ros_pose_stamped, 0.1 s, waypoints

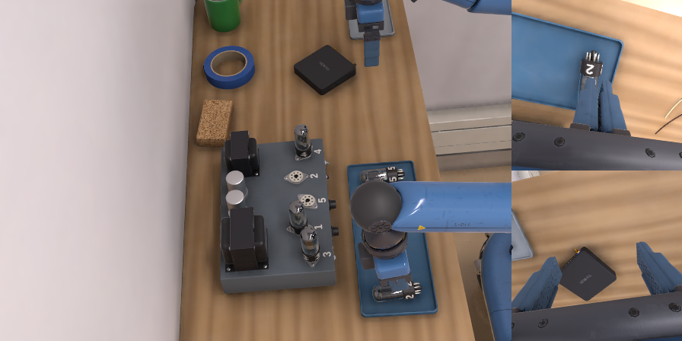R 507 -290 117, 0 0 -100, 0 100 0, 94. L 516 239 74, -17 -1 -98, -4 100 0, 7. Camera 635 886 1217, 8 -62 -78, -99 2 -11
right_pose: {position: {x: 0.5072, y: -0.2895, z: 0.1173}, orientation: {x: 0.000, y: -1.000, z: 0.000, w: 0.000}}
right_gripper: {position: 0.0940}
left_pose: {position: {x: 0.5160, y: 0.2386, z: 0.0742}, orientation: {x: 0.019, y: -0.996, z: 0.002, w: 0.087}}
left_gripper: {position: 0.0070}

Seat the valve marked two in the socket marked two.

right_pose: {position: {x: 0.5075, y: -0.2889, z: 0.1172}, orientation: {x: 0.000, y: -1.000, z: 0.000, w: 0.000}}
left_pose: {position: {x: 0.4910, y: 0.2393, z: 0.0592}, orientation: {x: 0.019, y: -0.996, z: 0.001, w: 0.085}}
left_gripper: {position: 0.0085}
